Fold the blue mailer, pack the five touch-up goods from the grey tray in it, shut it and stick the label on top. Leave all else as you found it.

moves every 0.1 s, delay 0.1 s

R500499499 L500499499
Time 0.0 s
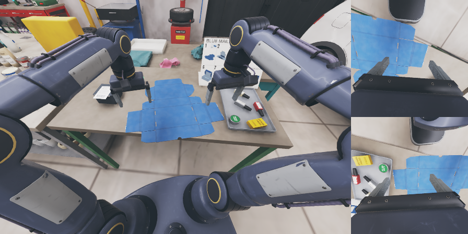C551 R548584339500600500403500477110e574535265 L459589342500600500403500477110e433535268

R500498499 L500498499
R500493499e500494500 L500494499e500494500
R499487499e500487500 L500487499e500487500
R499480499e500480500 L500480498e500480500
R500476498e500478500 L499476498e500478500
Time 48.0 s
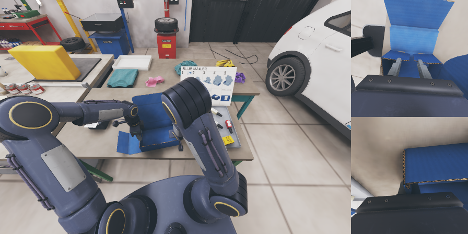C551 R503672354490587549402500479008e508547299 L447659342502600496479504598045e417552290

R502513500 L499487499
R501516499500500500514 L497479499500499500460
R502516499 L483477496499494498460
L467482492497486496460
L463490491495475493460
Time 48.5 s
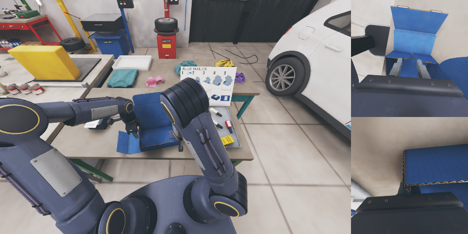C551 R503673354490587549402500480009e507548301 L442652340503600495474506596033e416549286

L471497493493467491500
R501511501502500500488 L477500494492463489500
R501512501e484513504 L477500495493461489500
Re483513504 L476500495493462489500
R502511502 L476500495493462489500
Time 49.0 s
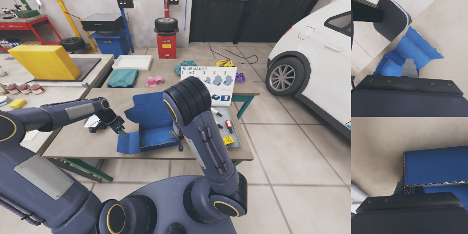C551 R503674354490588546402500479023e508548302 L427650337525596492426524563000e408549278

R502508502 L477500496493462489500
R503505502 L477501496493462489500
R503503502 L476501497493463489500
R502501502504501500493 L474504497493464489500
R502501502504501500493 L474517496495474487500
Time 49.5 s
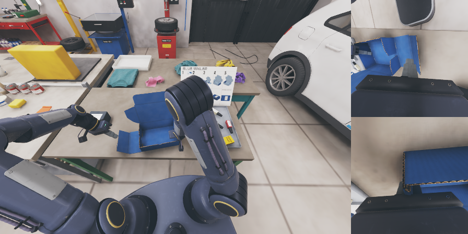C551 R503673353489588545402499479013e510547302 L416651335544590503411544507000e401551272

R501501502504501500495 L475533495498485486500
R501502501503500500495 L485545496501495489500
R501502501503500500495 L499548499502499493500
L521536503
L535520506501500499514
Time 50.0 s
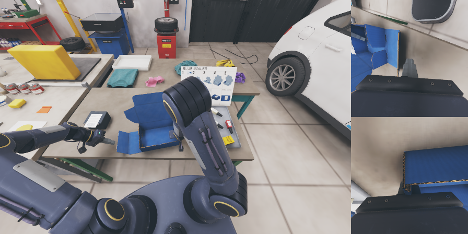C551 R503673353490588547402500480009e509548301 L407670334560579513423562484000e389564275

L534501506500500501508
L522492503499500502528
L515483503499500504500
L514480502499500505540
L515478502499500505534
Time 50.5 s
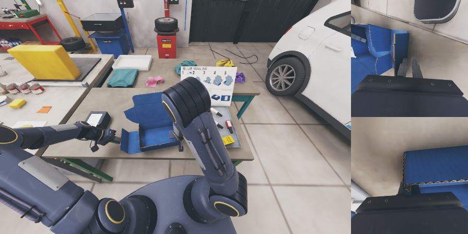C551 R504673353490588547402500480009e508548300 L420668336558581512421559483021e392563278

L516479502499500505534
L519482503500500504500
L523485504
L529487506500500501500
L534490507
